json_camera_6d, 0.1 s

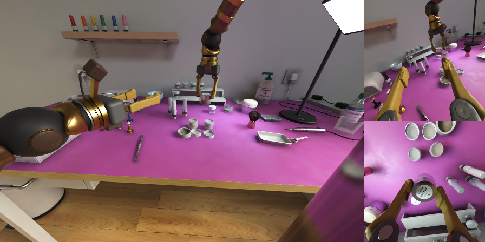R 108 -121 550, -1 89 46, -87 -24 44, 51. L -110 -68 340, 50 -40 77, 87 24 -44, 76. Camera 282, 1 -88 -47
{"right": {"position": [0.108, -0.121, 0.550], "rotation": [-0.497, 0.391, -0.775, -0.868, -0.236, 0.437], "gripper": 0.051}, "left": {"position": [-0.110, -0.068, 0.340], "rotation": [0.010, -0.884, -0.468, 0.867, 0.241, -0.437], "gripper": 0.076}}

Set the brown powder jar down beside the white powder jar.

{"right": {"position": [0.119, -0.082, 0.580], "rotation": [-0.497, 0.400, -0.770, -0.867, -0.242, 0.435], "gripper": 0.036}, "left": {"position": [-0.110, -0.068, 0.340], "rotation": [0.008, -0.883, -0.468, 0.867, 0.239, -0.437], "gripper": 0.076}}
